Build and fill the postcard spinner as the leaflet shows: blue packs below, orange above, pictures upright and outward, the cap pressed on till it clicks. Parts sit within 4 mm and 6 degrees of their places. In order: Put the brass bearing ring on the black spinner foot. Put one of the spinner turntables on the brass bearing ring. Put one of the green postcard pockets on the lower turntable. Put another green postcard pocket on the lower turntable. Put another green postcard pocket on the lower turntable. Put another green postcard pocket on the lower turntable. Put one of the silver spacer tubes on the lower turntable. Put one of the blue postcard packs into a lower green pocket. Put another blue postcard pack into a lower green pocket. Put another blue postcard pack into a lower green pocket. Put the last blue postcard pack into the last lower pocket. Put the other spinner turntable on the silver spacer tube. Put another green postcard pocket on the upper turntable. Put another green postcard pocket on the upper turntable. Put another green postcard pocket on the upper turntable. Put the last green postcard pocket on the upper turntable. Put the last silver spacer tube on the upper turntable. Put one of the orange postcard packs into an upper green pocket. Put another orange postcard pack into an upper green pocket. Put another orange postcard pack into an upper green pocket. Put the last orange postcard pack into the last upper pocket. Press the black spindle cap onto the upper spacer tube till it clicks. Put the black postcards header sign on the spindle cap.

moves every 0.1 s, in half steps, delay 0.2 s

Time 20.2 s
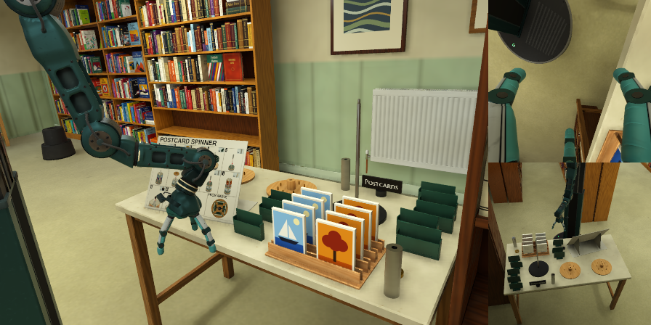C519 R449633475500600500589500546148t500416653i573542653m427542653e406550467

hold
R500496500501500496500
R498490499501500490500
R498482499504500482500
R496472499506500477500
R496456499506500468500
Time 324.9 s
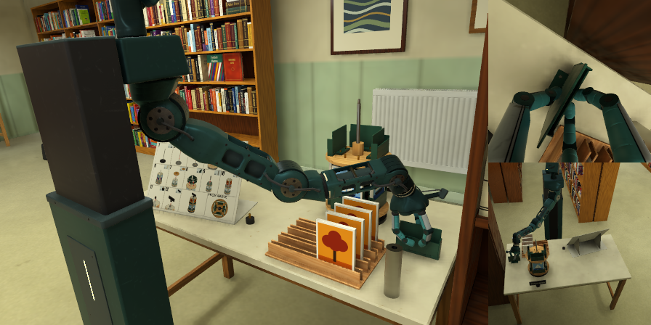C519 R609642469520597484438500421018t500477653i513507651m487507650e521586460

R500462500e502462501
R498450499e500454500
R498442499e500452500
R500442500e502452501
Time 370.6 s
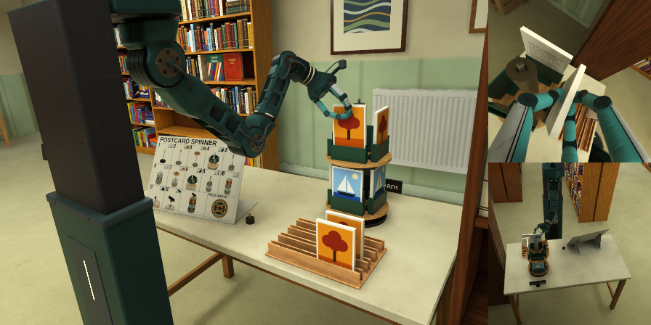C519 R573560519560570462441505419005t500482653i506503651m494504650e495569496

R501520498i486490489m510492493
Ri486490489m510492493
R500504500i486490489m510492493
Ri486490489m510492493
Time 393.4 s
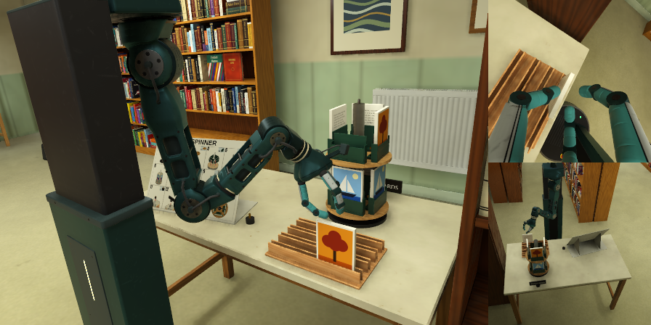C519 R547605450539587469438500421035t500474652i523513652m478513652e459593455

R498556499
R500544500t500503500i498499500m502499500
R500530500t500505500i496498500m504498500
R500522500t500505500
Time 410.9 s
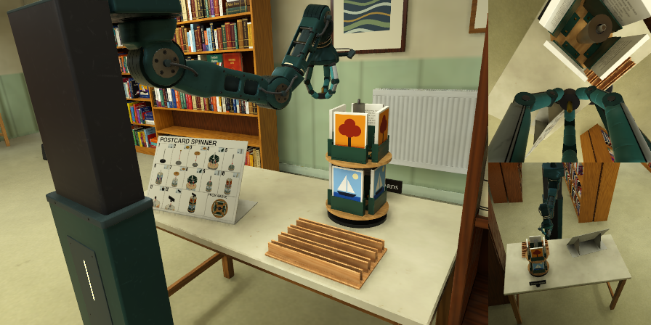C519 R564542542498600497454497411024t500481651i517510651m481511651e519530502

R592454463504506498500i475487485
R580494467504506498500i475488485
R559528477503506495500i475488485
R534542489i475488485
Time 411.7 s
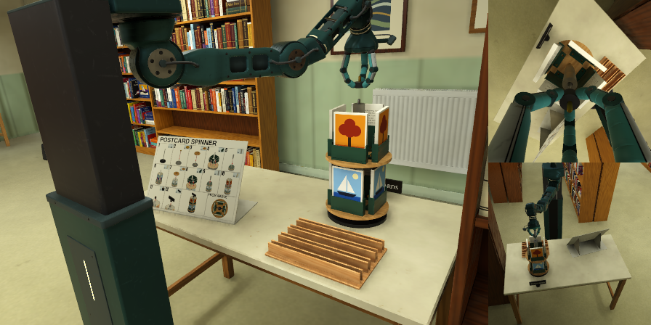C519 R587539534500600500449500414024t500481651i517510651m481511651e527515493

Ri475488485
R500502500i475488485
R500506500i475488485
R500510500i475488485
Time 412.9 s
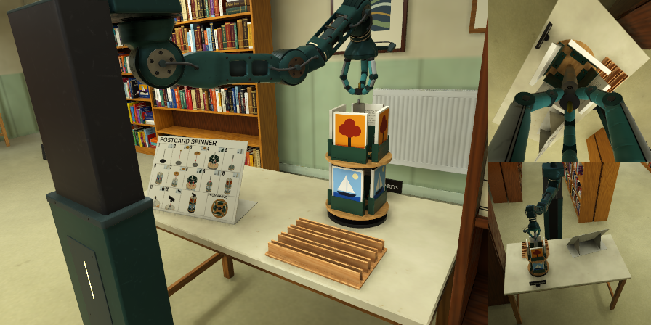C519 R587545534500600501449501414024t500481651i517510651m481511651e526519493

R500512500t499514494i482492491m519488489
R500512500t499513494i482493492m518489490
R500510500i482493492m518489490
R500510500i482493492m518489490
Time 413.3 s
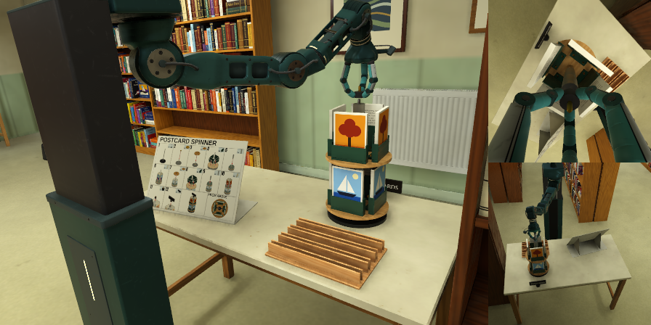C519 R587547534500600501449501414024t500480652i517510652m481511651e526521493

R500510500i482493491m518489490
R500510500i481492490m519488489
R500512500t499515493i480492489m520488488
R500510500t499513494i482493491m518489490
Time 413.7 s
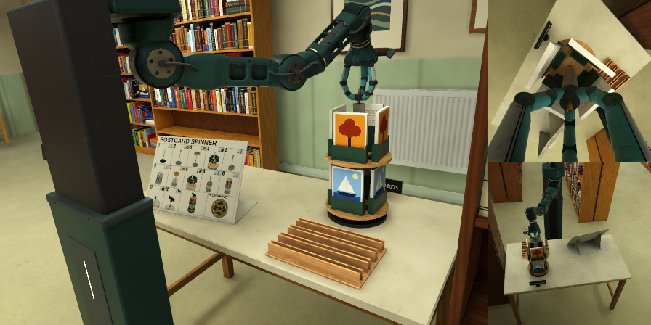C519 R587549534500600501449501414024t500480652i518510652m481511651e526523493

R500510500i482493491m518489490
R500510500i482493491m518489490
R500510500t499513494i482493491m518488489
R500514500499500502500t499515493i480492490m520487488
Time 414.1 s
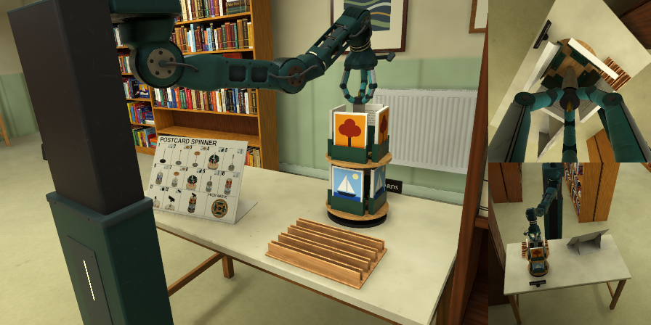C519 R587551534500600501449501414024t500480652i517510652m481511651e526524493

R502516501t499517492i477490488m523486486
R502520501t499519490i475489486m525485484
Rt499519490i475489485m525484484
Ri475489486m525484484
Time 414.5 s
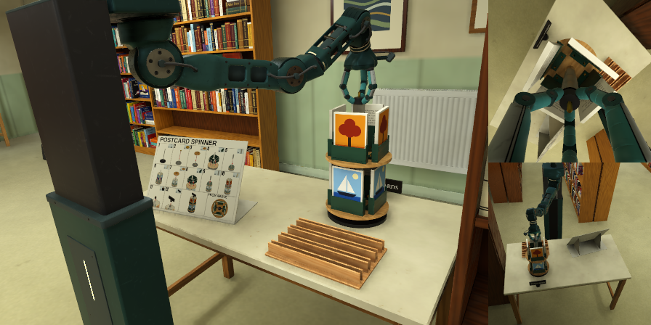C519 R587551534500600501449501414024t500481651i517510652m481511651e526524493

R503518499i475489486
Rt499519491i475489486
Rt499519491i475489486
R502516501t499519491i475489486
R503510499t499519490i475489486
R503506499t499519490i475489486
R503502499t499519490i475489486
R501498498i475489486m525484484
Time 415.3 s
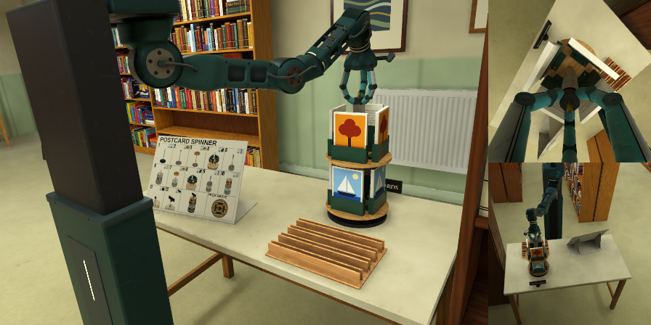C519 R587551534500600501449501414023t500481651i517510651m481511651e526524493

R501494498t499519491i475489486m525484484
Rt499515493i479492490m521487488
Rt499514493i480493490m520487488
Rt499517492i478491488m523485485
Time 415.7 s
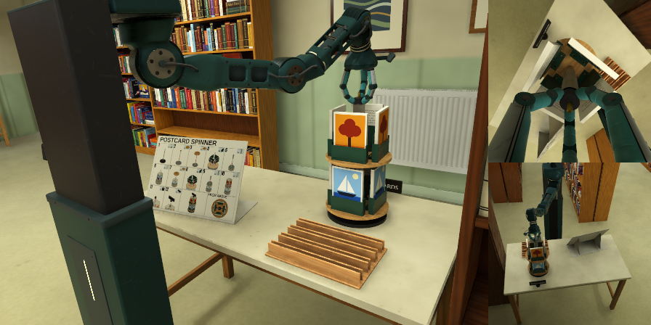C519 R587551534499600500449500414024t500481652i517510652m481511652e526524493

Rt499519491i475490486m526484483
Rt499517491i477490487m524485485
Rt500508496i489496495m511493494
Rt500499500i501500500m500500501
Rt500499500m499501500
R500498500t500498500i501501500m499501500
R500500500t500498500i502501500m499501499
Rt500496500i503502500m498501499
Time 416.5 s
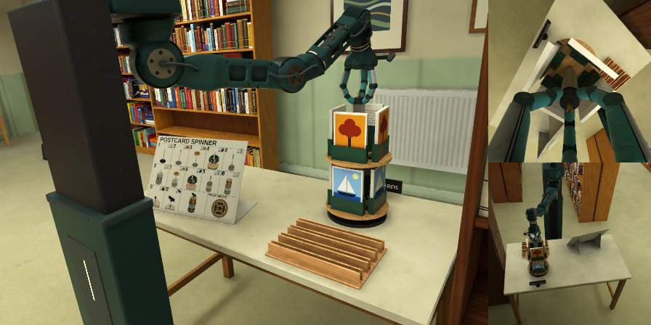C519 R587550534500600500449500414029t500478652i519511652m478512653e526523493

Rt500490500i509505500m492505499
Rt500490500i509505500m490506500
Rm493504500
R500500500m498501500
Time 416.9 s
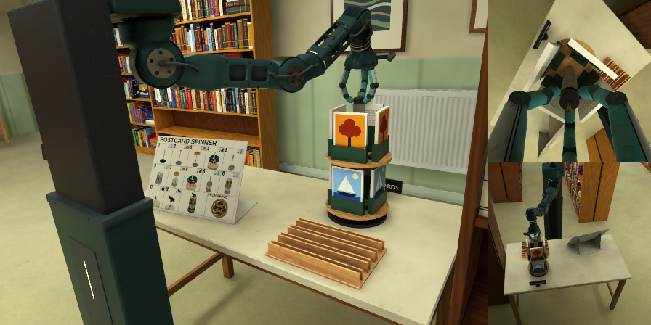C519 R587550534499600500449500414044t500470652i525515652m473516652e526523493

R500488500i502501500m501500500
R500472500
R500450500
R500428500
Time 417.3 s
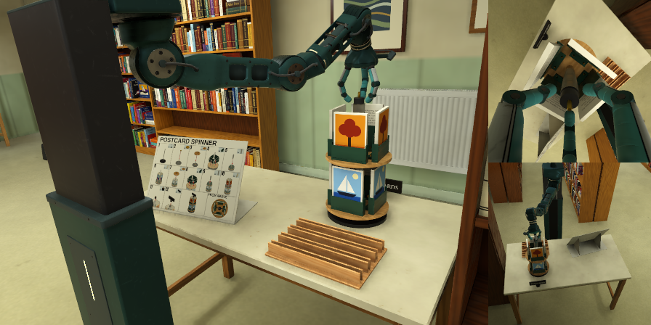C519 R587547534499600500449500414051t500467652i529517652m470517652e526521493

R500422500
R500430500
R498454499
R500478500
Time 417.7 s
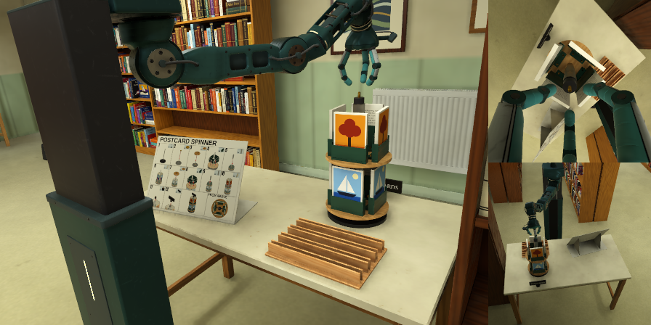C519 R587533534499600500449500414051t500467652i529517652m471517652e527508493

hold
hold
hold
hold
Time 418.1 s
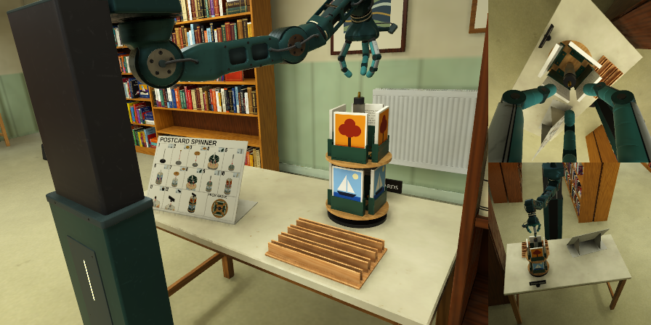C519 R587530534499600500449500414051t500467652i529517652m471517652e527505493

B501500500
B508500500
B520500501
B533500501
B544500501
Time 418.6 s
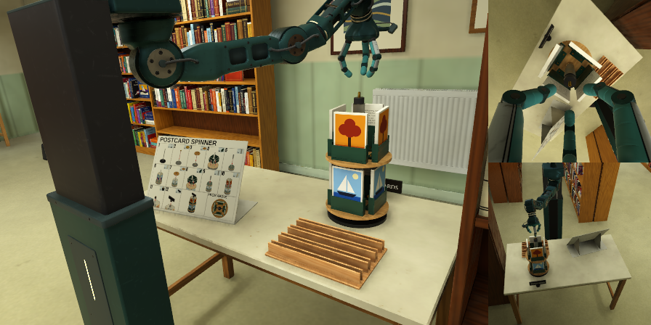C519 R588530535500600501449500414051t500467652i529517652m471517652e529506496

B554500501
B561500502
B565500502
B566500503
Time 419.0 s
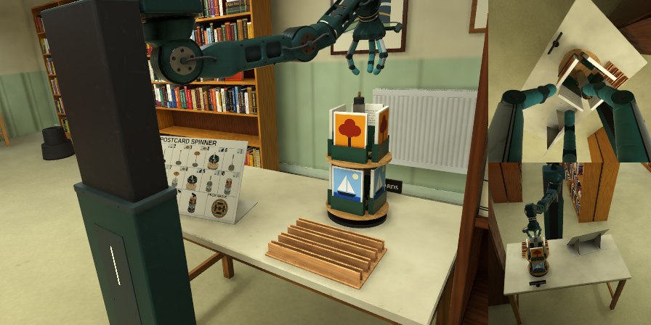C519 R600530551499600501449500414051t500467652i529517652m471517652e543506513

B565500503
B562500503
B556500502
B547500502
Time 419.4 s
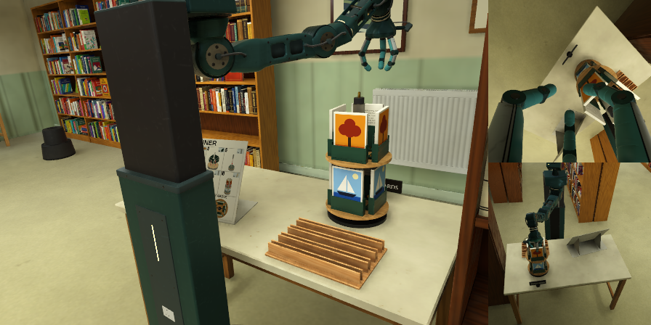C519 R619531576499600500450500414051t500467652i529517652m471517652e559506535

B536500501
B524500501
B512500500
hold
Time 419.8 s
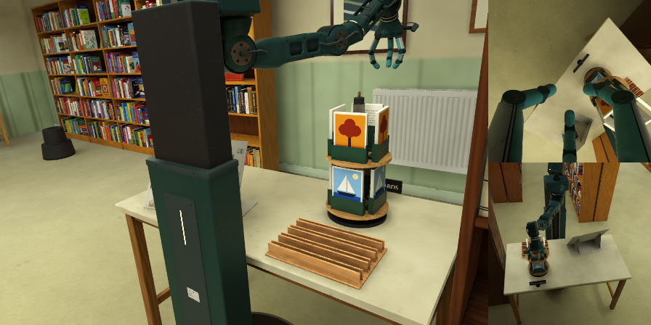C519 R629531590499600500450500413051t500467652i529517652m471517652e569505548

hold
hold
hold
hold
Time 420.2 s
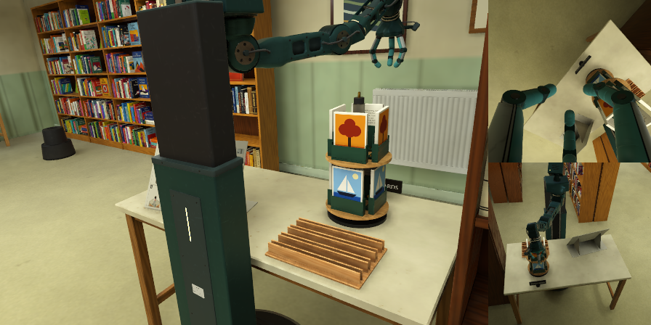C519 R629530590499600501450500413051t500467652i529517652m471517652e570505548

hold
hold
hold
R499484497498498499500t500503500i497498500m503498500
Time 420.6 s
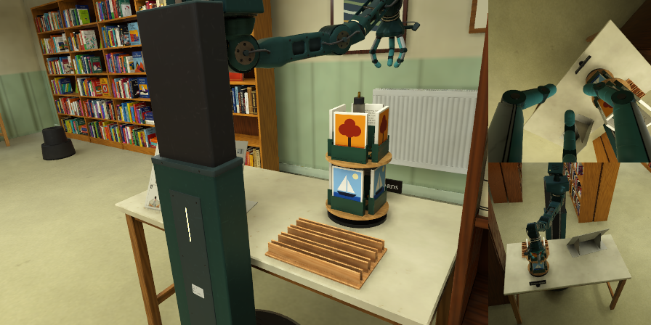C519 R629531590499600500450500413051t500467652i529517652m471517652e570506548

R501470498495492494500t500504500i496498500m508496500
R505460496486482488500m505497500
R508462491479474481500t500504500i496498500
R512466489473464476500t500504500i496498500m503498500
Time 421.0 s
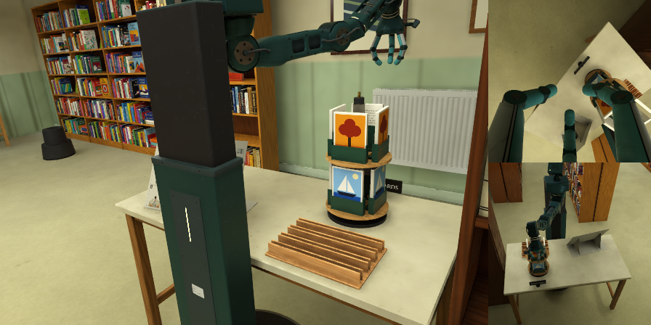C519 R630525589504600496455498410042t500470652i526515652m476514652e569500549

R518472488467456470500i496498500
R524476490464452468500i497498499m503498499
R526482494463452470500t500507498i490494496m510494496
R528484495462454471500t500501500i499499500m501499500
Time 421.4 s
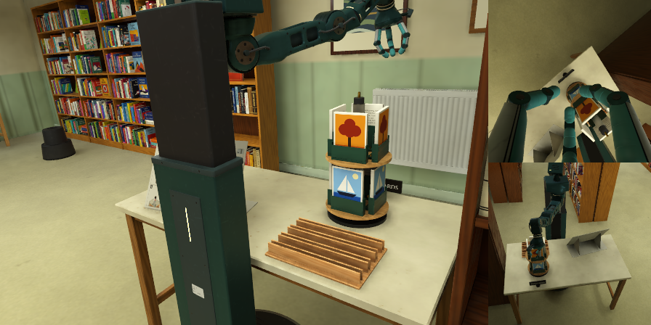C519 R634519586524595480478486404035t500474652i523513652m478513652e566496553

R529484496462454471500t500505498i494497498m506497498
R529484500460452473500t500497501i504502502m495503502
R527486504458452473500t500498501m496502502
R526488508458452473500
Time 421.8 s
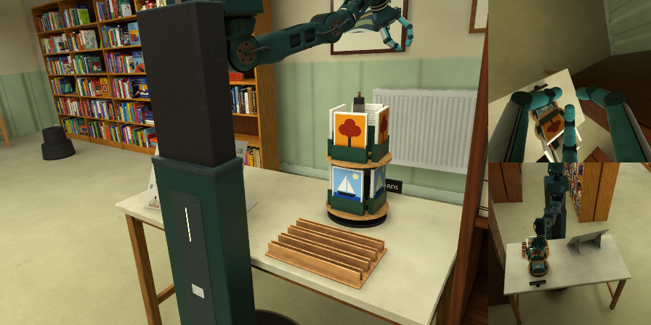C519 R640516585552580469505461408025t500478651i518510651m483510650e564498557

R524492511458452476500t500499501
R520492516457452478500
R516494519456452479500
R512498521455454481500
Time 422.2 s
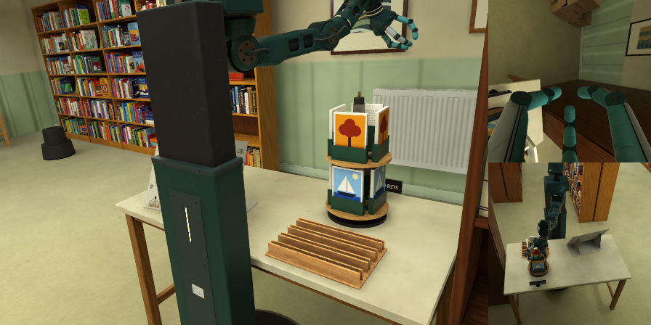C519 R646513587575559470525433430032t500475652i521512652m479512652e563505560

R509502526455454481500
R505508528454452483500
R500512529452454484500
R496516531451454486500
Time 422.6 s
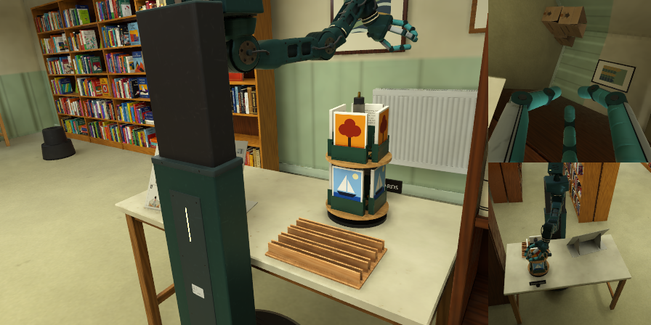C519 R650512593592537486532410472032t500475652i521512652m479512652e560513563

R491520530451454486500
R488526528450456488500
R484530528449458489500
R482534526448458491500
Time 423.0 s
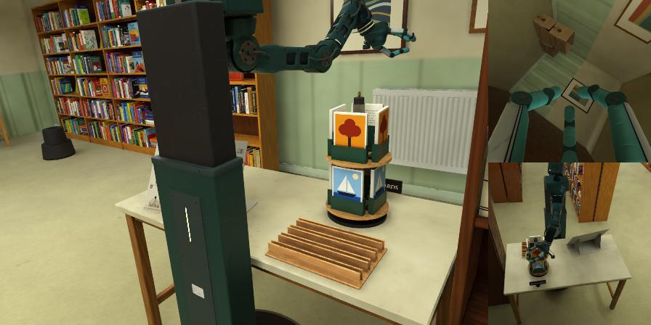C519 R648516600596526506525404515032t500475652i521512652m479512652e557524564

R480540522447458493500
R475546519446460494500
R473550515444462493500
R472554510443462495500
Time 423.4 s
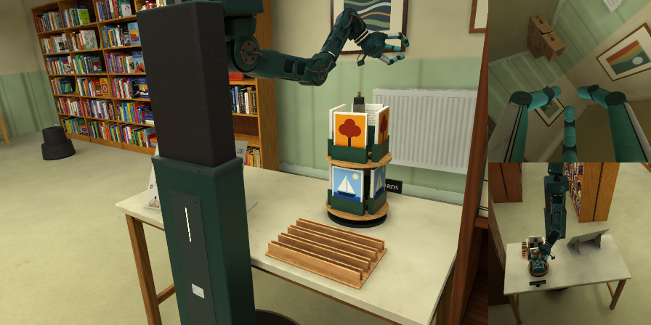C519 R644523604594527523512415551032t500475652i521512652m479512652e553534565

R471556504442464496500
R470558498442468496500
R470562494441468498500
R470562487440470500500
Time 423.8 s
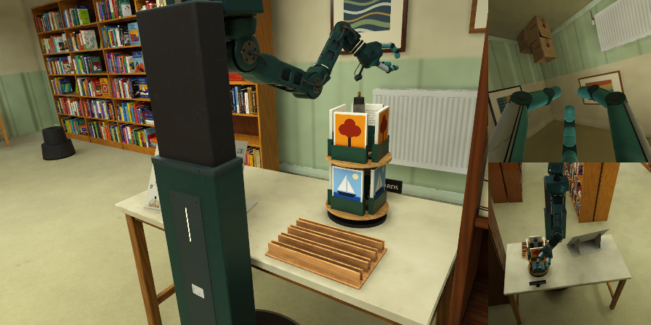C519 R638535606586536535491443582032t500475652i521512652m479512652e548545564

R471562482438472499500
R473562476438474499500
R473560472437476500500
R475558469436478502500
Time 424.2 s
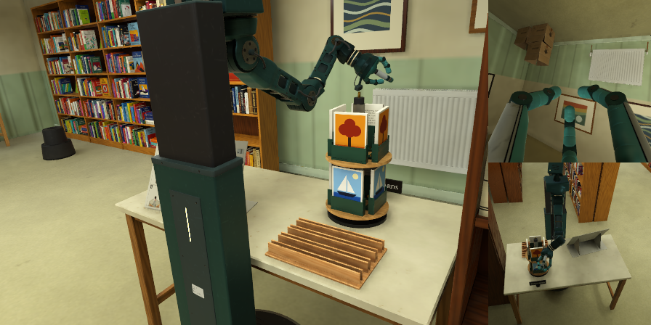C519 R632548603579551533471483594032t500475652i521512652m479512652e543555562

R476556464436480502500
R478554461436482502500
R479552459434484504500
R482548456434484504500
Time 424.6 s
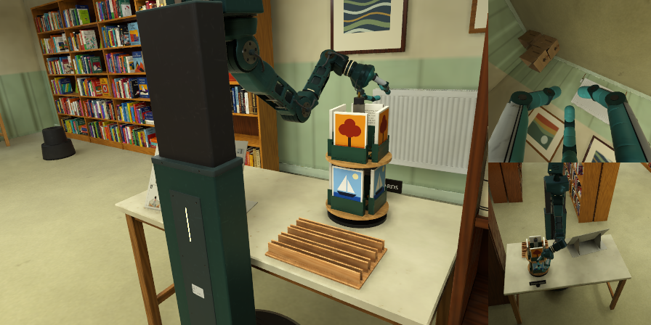C519 R626561596574565518456526586032t500475652i521512652m479512652e537563558

R482546456434484504500
R484542455433486505500
R486540457433488505500
R487540459433488505500
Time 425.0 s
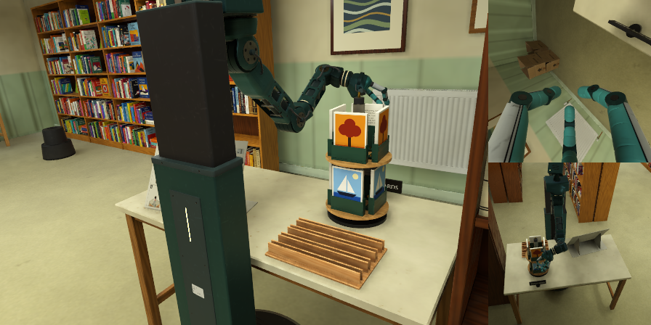C519 R622572585571570490445563554032t500475652i521512652m479512652e532570554

R489540463435488506500
R491538467438488506500
R492542470438490506500
R493546475446492504500
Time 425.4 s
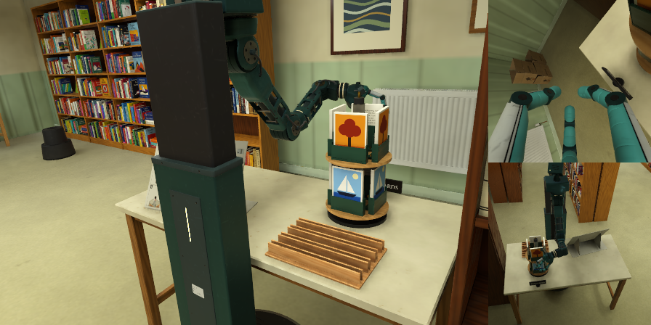C519 R620579577570564467439577520032t500475652i521512652m479512652e528575550

R495548482458492505500
R498542489473494504500
R499532494487498501500
R499518497
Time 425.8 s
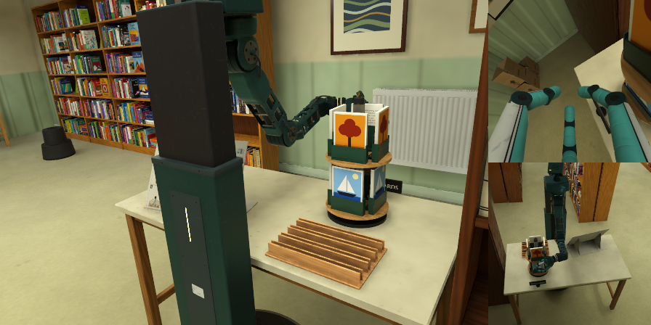C519 R618588572570551450436576488032t500475652i521512652m479512652e525578547

hold
hold
hold
R500502500
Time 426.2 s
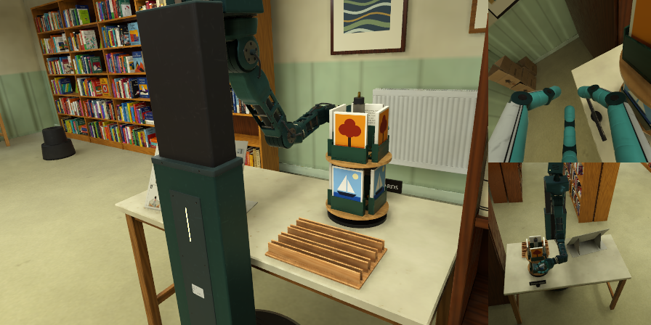C519 R618591571570550449436575485032t500475652i521512652m479512652e524578547

R500514500e498514499
R500528500e498532499
R500542500e498544499
R500552500e498546499
R500554500e498544499
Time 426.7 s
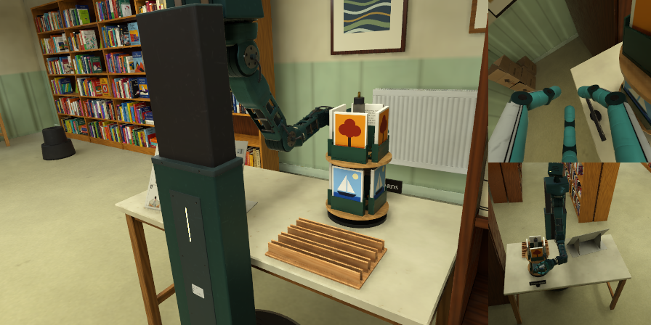C519 R618597571570550449436575485032t500475652i521512652m479512652e524584547

R500548500e500544500
R500544500e500544500
R500544500e500544500
R500542500e500544500
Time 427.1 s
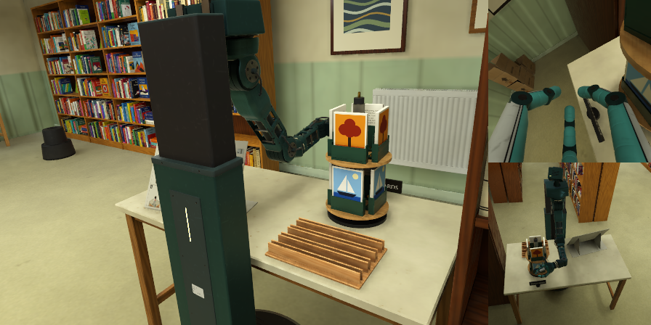C519 R618607571570550449436575485032t500475652i521512652m479512652e524593547

R500542500e500544500
R500544500e500544500
R500540500e500544500
R500532500e500544500
